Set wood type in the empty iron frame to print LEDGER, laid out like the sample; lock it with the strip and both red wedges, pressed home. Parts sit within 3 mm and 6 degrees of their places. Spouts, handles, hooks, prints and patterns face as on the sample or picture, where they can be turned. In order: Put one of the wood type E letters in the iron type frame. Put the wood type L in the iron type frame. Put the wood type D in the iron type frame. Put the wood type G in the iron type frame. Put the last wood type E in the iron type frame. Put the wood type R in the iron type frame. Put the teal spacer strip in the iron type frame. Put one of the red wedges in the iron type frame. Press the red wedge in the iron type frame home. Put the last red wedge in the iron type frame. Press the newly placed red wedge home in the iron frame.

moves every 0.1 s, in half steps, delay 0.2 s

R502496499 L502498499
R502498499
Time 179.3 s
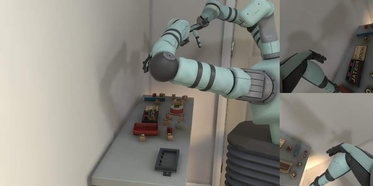C516 R564553649500600500417500556080t513490603i518589604m503590605e651528666 L518569567500600500583500445081t513510603i518411604m503410605e520547484

R502500499e498498501 L502498499e499500503
Re500492500 Le500496500
Re502484499 L503498498e502494499
Re502482499 L503500498e503492498
R502500499e502478499 L502500499e505488497
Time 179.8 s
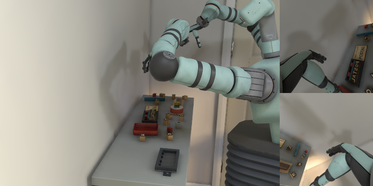C516 R564553649500600500417500556080t513490603i518589604m503590605e651526665 L518569567500600500583500445081t513510603i518411604m503410605e520546483

Re502476499 Le505488497
Re503472498 Le507486495
Re502472496 Le508486497
Re501474497 Le508488497
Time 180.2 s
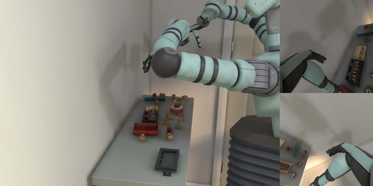C516 R564553649500600500417500556080t513490603i518589604m503590605e652522665 L518569567500600500583500445081t513510603i518411604m503410605e522543482

Re501474497 Le508486497
R502498499e501474497 Le508486497
Re499476498 Le508488497
Re499472498 L502496499e508486497
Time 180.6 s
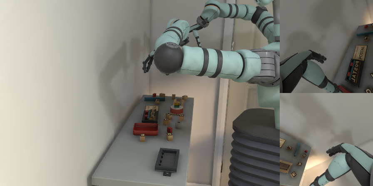C516 R564554649500600500417500556080t513490603i518589604m503590605e654514664 L518569567500600500583500445081t513510603i518411604m503410605e524538481

Re498472497 Le509484499
R502498499e498476497 Le509486499
R502496499e497480499 Le507490500
Re497488499 L502496499
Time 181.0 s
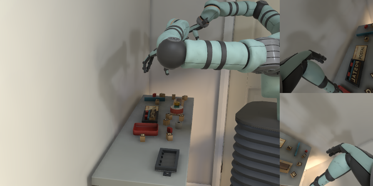C516 R564553649500600500417500556080t513490603i518589604m503590605e654509664 L518569567500600500583500445081t513510603i518411604m503410605e525535480

R502496499e497490499 Le503494501
Re499492498
hold
hold
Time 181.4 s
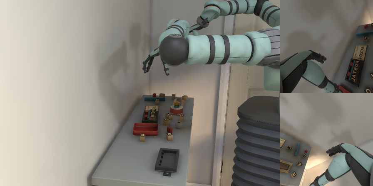C516 R564553649500600500417500556080t513490603i518589604m503590605e654505663 L518569567500600500583500445081t513510603i518411604m503410605e527533480

hold
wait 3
Ri499500500m500496500
Ri498500500m500476497
Ri496500500m501455480
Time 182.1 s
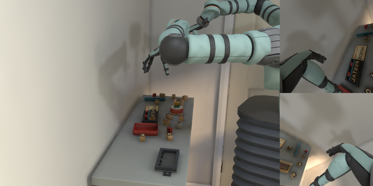C516 R564553649500600500417500556080t513490603i518589604m503589605e654504663 L518569567500600500583500445081t513510603i518411604m503410605e527533479

Ri496500500m501456466
Rm501474463
Rm501491480
hold
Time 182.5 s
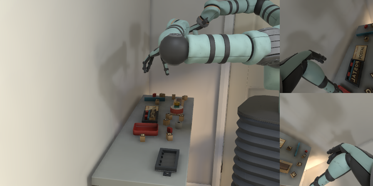C516 R564553649500600500417500556063t513490603i514589604m504541579e654504663 L518569567500600500583500445081t513510603i518411604m503410605e527533479

Rm500499496
hold
R502498496498500501500m500500497
R502502489489504502500
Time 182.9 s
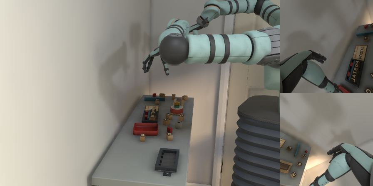C516 R564553649500600500417500556060t513489603i513588604m505537565e654504663 L518569567500600500583500445081t513510603i518411604m503410605e527533479

R503506479477508506500
R503510469467512508500
R505512458452516508500e509516506
R506510448439522510500e513514505
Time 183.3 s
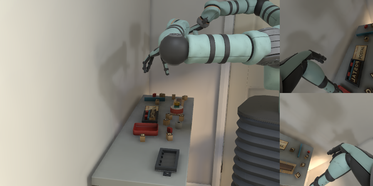C516 R564554647498600491418504558060t513489603i513588604m505537563e655506664 L518569567500600500583500445081t513510603i518411604m503410605e527533479

R503502440427530511500e518524509
R502492436416536509500e521528510
R500478440405544507500e526530509
R498462448394552504500e530534509
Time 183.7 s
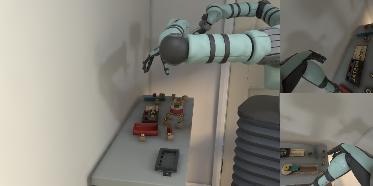C516 R565556634487586451428527565060t513489603i513588604m505537563e658510666 L518569567500600500583500445081t513510603i518411604m503410605e527533479

R496448462384560500500e537536508
R495436482375566494500e538534506
R494432509366568488500e541532503
R493434536358572483500
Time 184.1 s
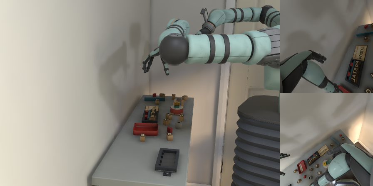C516 R563545622453519414456579542060t513489603i513588604m505537563e667518668 L518569567500600500583500445081t513510603i518411604m503410605e527533479

R498444564354574478500
R504462587351574476500
R512484603349574474500 L502496499
R523510612349572474500
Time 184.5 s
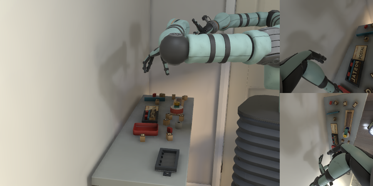C516 R560532631417464457474593473060t513489603i513588604m505537563e675522668 L518569567500600500583500445081t513510603i518411604m503410605e527533479

R537534611351572476500
R550556599354574478500
R561570582363574480500
R568580565374574482500
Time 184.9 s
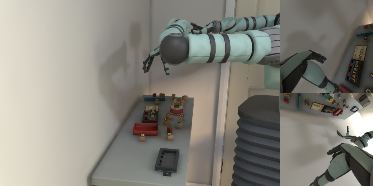C516 R565537661414497551449518416060t513489603i513588604m505537563e688524666 L518569567500600500583500445081t513510603i518411604m503410605e527533480

R574584544382574483500e531496489
R577582525394572483500e527496489
R579576509406568482500e524490489
R577566496418566483500e515490490
